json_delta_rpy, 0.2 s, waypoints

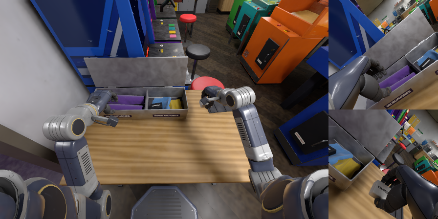R 542 -216 149, 17 3 -98, 97 15 17, 35, tips 16 19 124, 21 70 125, 4 69 125, -12 69 122, -28 67 110. L 457 219 223, 42 -4 -91, -90 8 -42, 32, tips 15 -23 125, 21 -71 125, 4 -70 125, -12 -70 122, -27 -73 109. Base. Head 0 52. Camera 108 -1 643, 61 0 -79, 0 -100 0

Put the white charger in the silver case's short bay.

{"right": {"position": {"x": 15.2, "y": 35.8, "z": 3.3}, "rotation": {"roll": 0.1, "pitch": -0.2, "yaw": 0.0}, "grip": 0.22, "thumb": {"thumb_x": 0.1, "thumb_y": 15.3, "thumb_z": -2.8}, "index": {"index_x": -0.2, "index_y": -7.6, "index_z": -1.9}, "middle": {"middle_x": 0.2, "middle_y": -4.7, "middle_z": -1.2}, "ring": {"ring_x": -0.5, "ring_y": -3.1, "ring_z": -0.2}, "little": {"little_x": 0.1, "little_y": -0.2, "little_z": 0.0}}, "left": {"position": {"x": 0.0, "y": 0.2, "z": 0.0}, "rotation": {"roll": -0.1, "pitch": 0.0, "yaw": 0.0}, "thumb": {"thumb_x": 0.2, "thumb_y": -0.1, "thumb_z": 0.0}, "index": {"index_x": -0.2, "index_y": -0.5, "index_z": 0.0}, "middle": {"middle_x": 0.1, "middle_y": 0.2, "middle_z": -0.3}, "ring": {"ring_x": 0.0, "ring_y": -0.2, "ring_z": 0.0}, "little": {"little_x": 0.1, "little_y": -0.2, "little_z": 0.0}}, "base": {"forward": 0.0, "left": -0.2, "turn_left": 0.0}}
